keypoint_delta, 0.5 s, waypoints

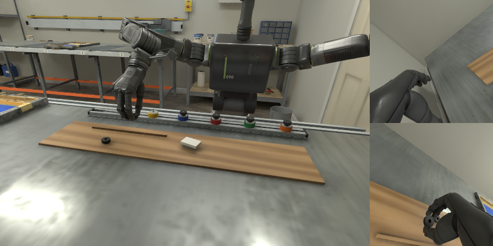R -150 250 593, 0 100 0, -43 -1 -90, 19, tips 15 29 124, 24 64 125, 6 63 126, -10 41 57, -21 41 52. L 563 3 580, 0 100 0, 20 0 98, 96, tips 15 12 123, 21 -106 124, 4 -106 125, -13 -107 122, -28 -104 102. Base. Camera 337, 1 42 91, 100 -2 0

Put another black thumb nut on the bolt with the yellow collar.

R515500612486500489517501511t501512497i499495499m500494497r499501499l500500499 L499500501501501499501501499 B500500500
